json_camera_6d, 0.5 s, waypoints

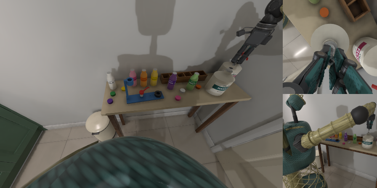R 565 -203 549, 0 67 74, 70 -53 48, 10. Base. Camera 536, 0 -66 -75
{"arm": {"position": [0.565, -0.203, 0.549], "rotation": [-0.715, -0.520, 0.467, 0.699, -0.530, 0.480], "gripper": 0.010}, "base": [0.000, 0.000, 0.000]}

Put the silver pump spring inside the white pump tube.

{"arm": {"position": [0.564, -0.182, 0.573], "rotation": [-0.715, -0.520, 0.467, 0.699, -0.531, 0.480], "gripper": 0.007}, "base": [0.000, 0.000, 0.000]}
